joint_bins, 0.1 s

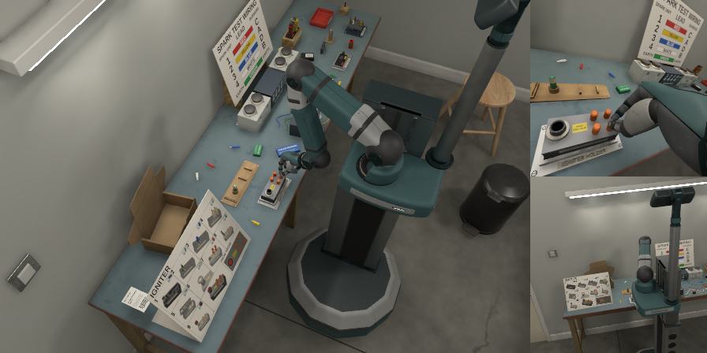R joints 105 65 139 -68 32, -1 -355 79, 26 -26 -93, -64 -77 3, 0, tips 16 40 123, 17 52 124, 6 44 70. Torso joints 790. Base. Camera 1016 39 1614, -52 -24 -82, -41 91 0

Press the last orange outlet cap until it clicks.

128 127 129 128 128 0 128 128 128 128 128 128 128 128 127 128 128 128 128
